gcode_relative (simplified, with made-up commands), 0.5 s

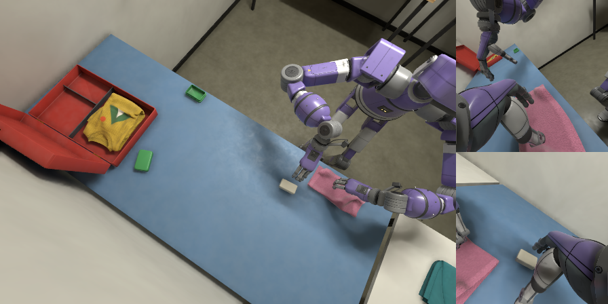R 503 -175 918, -3 5 -100, 100 6 -3, 96, tips 15 -12 123, 21 106 124, 4 107 125, -13 106 122. L 455 34 869, -8 -1 -100, 0 100 -1, 64, tips 15 -8 124, 21 -86 126, 4 -87 125, -12 -87 122. Base. Camera 961 -368 1899, -31 -12 -94, -56 83 8

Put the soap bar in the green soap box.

T2 G91 G1 X-0.5 Y-0.5 Z-30.4 A0.0 B0.3 C-1.4 S63.7
